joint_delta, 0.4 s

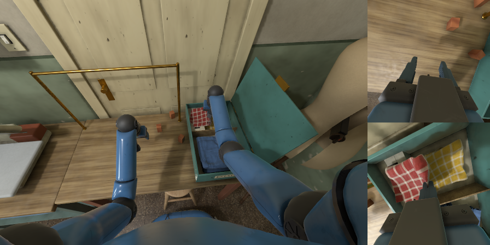R joints 1 37 65 -2 -90 10, 695 -232 125, 21 -4 -98, -19 -98 0, 3. L joints -5 11 113 -1 -107 4, 535 183 161, 30 -1 -95, 0 -100 0, 59. Torso joints 711. Base. Head -6 53. Camera 105 -7 829, 60 -6 -79, -10 -100 0

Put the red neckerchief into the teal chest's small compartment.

R522504469504529480499 B500500500
